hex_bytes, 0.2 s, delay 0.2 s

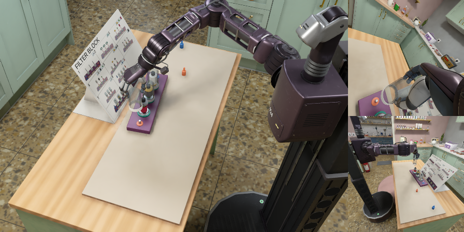R -108 967 999, 0 100 0, -93 0 -38, 43, tips 12 11 104, 20 68 105, 5 67 105, -8 36 48, -18 35 43. Base. Camera 1168, 3 74 68, 100 -4 0

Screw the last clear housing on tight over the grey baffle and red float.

7757558268018017E2A64800800800800800800800800800800800800800800800800800800
